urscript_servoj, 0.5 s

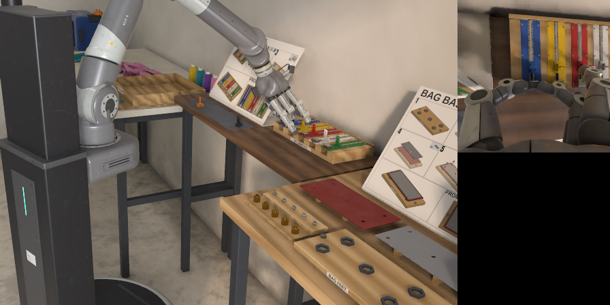R joints -14 25 -43 108 13 32 67, 624 -267 903, 36 -29 -89, -43 -90 12, 17, tips 0 -22 158, 30 95 176, 0 17 160, -30 101 174. Torso joints 621. Camera -727 -1152 1406, 72 59 -37, 65 -76 5
servoj([-0.2399, 0.4352, -0.7568, 1.8895, 0.2194, 0.5587, 1.1648])
rq_move(227)
set_thumb([0.000, -0.022, 0.158])
set_index([0.030, 0.095, 0.176])
set_middle([0.000, 0.017, 0.160])
set_ring([-0.030, 0.101, 0.174])
set_torso([0.621])

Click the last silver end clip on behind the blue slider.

servoj([-0.2249, 0.4459, -0.7389, 1.9038, 0.2442, 0.5288, 1.1586])
rq_move(253)
set_thumb([0.000, -0.016, 0.155])
set_middle([0.000, 0.007, 0.155])
set_ring([-0.030, 0.107, 0.170])
